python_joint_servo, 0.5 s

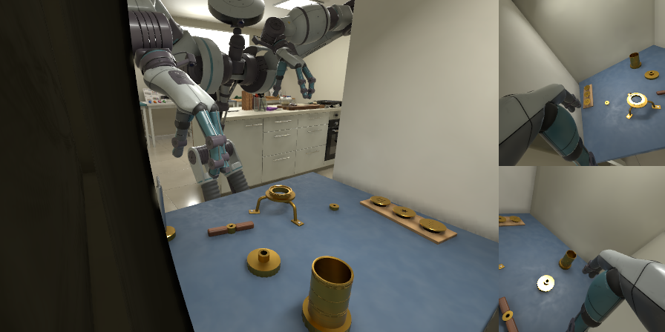R joints 8 135 -26 112 139 -9 -9, 588 -581 260, 0 0 -100, 100 0 0, 119, tips 21 -14 152, 30 130 154, 6 130 155. L joints 140 28 -94 144 81 -90 116, 416 -29 360, 0 0 -100, -100 0 0, 119, tips 21 13 152, 30 -130 154, 6 -130 154. Torso joints 509. Base. Camera 975 -837 398, -65 68 -33, 72 69 1
right.servo_j([0.146, 2.357, -0.457, 1.953, 2.418, -0.157, -0.161])
right.gripper.move(0.119)
right.move_thumb(0.021, -0.014, 0.152)
right.move_index(0.030, 0.130, 0.154)
right.move_middle(0.006, 0.130, 0.155)
left.servo_j([2.441, 0.497, -1.642, 2.510, 1.418, -1.575, 2.017])
left.gripper.move(0.119)
left.move_thumb(0.021, 0.013, 0.152)
left.move_index(0.030, -0.130, 0.154)
left.move_middle(0.006, -0.130, 0.154)
torso.move(0.509)
base.move(0.000, 0.000, 0.000)

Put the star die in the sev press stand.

right.servo_j([0.146, 2.360, -0.457, 1.955, 2.418, -0.154, -0.159])
left.servo_j([2.441, 0.500, -1.642, 2.512, 1.418, -1.574, 2.016])
base.move(-0.018, 0.049, 0.000)
